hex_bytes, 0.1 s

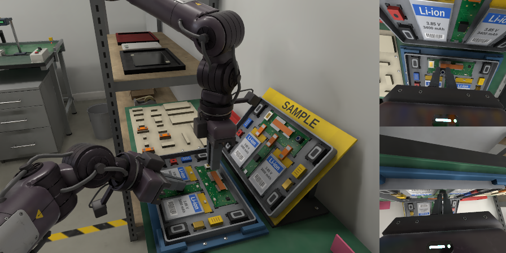R -27 376 434, 67 59 45, -55 -1 83, 2. L 53 355 486, 0 100 0, 28 0 -96, 13. Base. Camera 399, 0 47 88, 100 0 0

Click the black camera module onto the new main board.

8017FB7FD800800800F1780B8E2801800800800FFF800800800
